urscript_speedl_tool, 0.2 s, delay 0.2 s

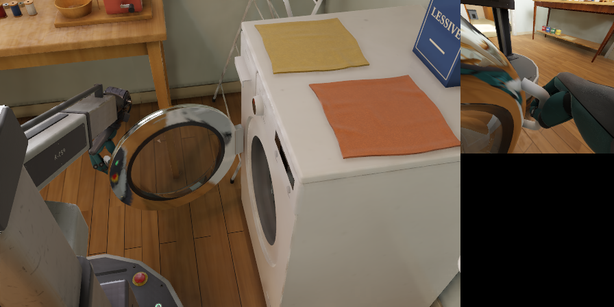R -400 958 855, 29 86 -42, -82 0 -58, 0, tips 17 44 121, 21 53 120, 4 59 122, -12 55 117, -24 49 105. Camera 1414, -1 72 69, 100 2 0

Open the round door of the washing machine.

speedl(in_tool([-0.002, -0.001, -0.003, 0.00, 0.00, 0.00]), a=5)
rq_move(255)
set_thumb([-0.003, -0.103, 0.064])
set_index([0.003, 0.039, 0.016])
set_middle([0.000, 0.025, 0.009])
set_ring([-0.003, 0.024, 0.010])
set_little([0.000, 0.000, 0.000])
